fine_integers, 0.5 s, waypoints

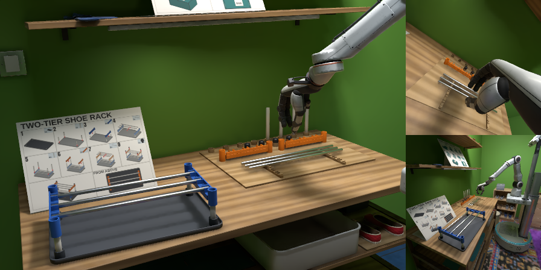R 584 264 197, 15 -3 -99, 98 -8 16, 28, tips 22 42 177, 34 92 178, 9 91 178, -14 57 94, -30 55 85. Base. Camera -600 1107 602, 88 -38 -29, -40 -91 -4
58429,26368,19731,22151,20443,1448,2826,2151,4196,17651,3387,9165,17761,932,9139,17819,-1392,5733,9362,-3018,5510,8474,0,0,0

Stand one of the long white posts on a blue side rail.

73979,13953,23173,21911,20729,1524,2847,2163,4168,17655,3385,9172,17759,936,9158,17827,-1398,5735,9290,-2983,5502,8480,-1,2,-1
